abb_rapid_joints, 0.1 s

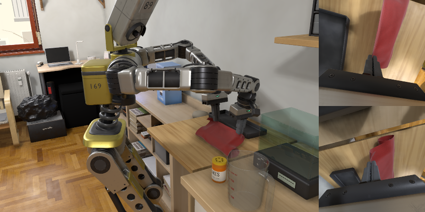R joints 96 28 -110 77 -71 71 -69, 511 -125 86, -8 16 -98, -92 -39 1, 2. L joints 97 22 -108 97 -86 64 6, 445 24 86, 6 -16 -98, -92 -38 1, 2. Torso joints 391. Base. Camera 175 -1191 568, 1 95 -32, 100 -2 -4
T_ROB_R: MoveAbsJ [95.7,28.2,-109.7,76.7,-70.8,71.4,-69.5], vmax, fine, tool0;
T_ROB_R: g_MoveTo 1.6;
T_ROB_L: MoveAbsJ [96.7,22.2,-108.2,96.7,-86.1,63.8,5.7], vmax, fine, tool0;
T_ROB_L: g_MoveTo 1.6;
Set_torso [390.6];
Set_base [0.0,0.0,0.0];

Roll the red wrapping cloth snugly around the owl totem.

T_ROB_R: MoveAbsJ [91.4,25.6,-110.2,71.8,-72.4,68.5,-71.5], vmax, fine, tool0;
T_ROB_R: g_MoveTo 0.0;
T_ROB_L: MoveAbsJ [92.7,21.4,-110.1,93.4,-89.1,60.6,4.1], vmax, fine, tool0;
T_ROB_L: g_MoveTo 0.0;
Set_base [0.1,0.0,0.0];
